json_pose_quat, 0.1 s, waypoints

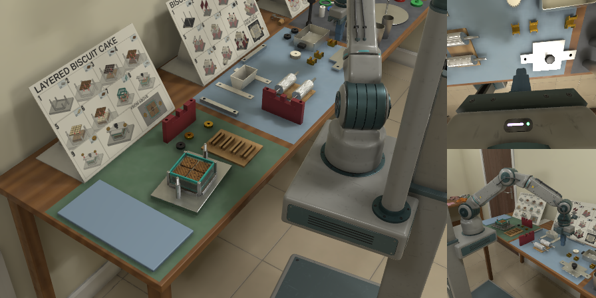R 278 -597 934, 1 0 -100, -20 -98 0, 0. Base. Camera -145 1244 1982, 32 -70 -64, -91 -42 1
{"arm": {"position": [0.278, -0.597, 0.934], "rotation": [0.002, -0.995, 0.099, -0.003], "gripper": 0.000}, "base": [0.000, 0.000, 0.000]}

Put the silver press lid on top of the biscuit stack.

{"arm": {"rotation": [0.000, -0.996, 0.094, -0.004]}}
